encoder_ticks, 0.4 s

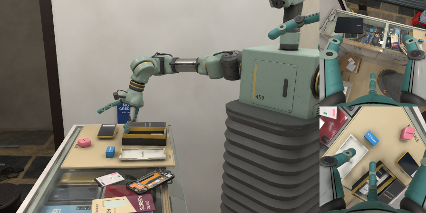R joints 67 76 -63 123 -145 109 -59, 441 -420 120, 31 -13 -94, -37 -93 1, 99, tips 0 -52 147, 98 56 127, -7 4 147. L joints 112 65 -57 110 -117 109 -65, 475 297 471, 68 -34 -65, -4 -90 43, 142, tips 0 82 147, 71 -41 147, -71 -41 147. Torso joints 417. Base. Camera 1065 596 552, -59 -75 -29, -78 62 0
2813,2915,1335,3447,401,3286,1377,99,0,-52,147,98,56,127,-7,4,147,3319,2785,1398,3303,722,3283,1310,142,0,82,147,71,-41,147,-71,-41,147,417,0,0,2048

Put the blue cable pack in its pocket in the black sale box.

2846,2896,1266,3422,371,3228,993,99,0,-52,147,97,57,127,-7,4,147,3319,2785,1398,3303,722,3283,1310,142,0,82,147,71,-41,147,-71,-41,147,417,0,0,2048
